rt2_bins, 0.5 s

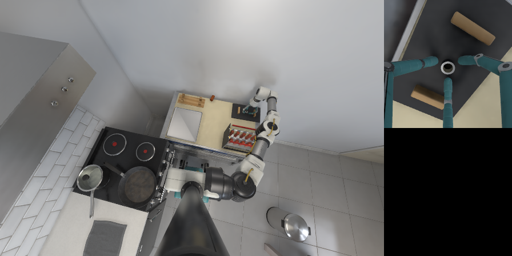R 691 -432 43, 0 0 -100, -100 6 0, 40, tips 0 -26 199, 23 13 199, -23 13 200. Camera 34 -2 1132, 36 6 -93, 14 -99 -1

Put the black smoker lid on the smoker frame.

0 128 128 128 128 128 128 211 128 132 128 125 127 128 132 126 128
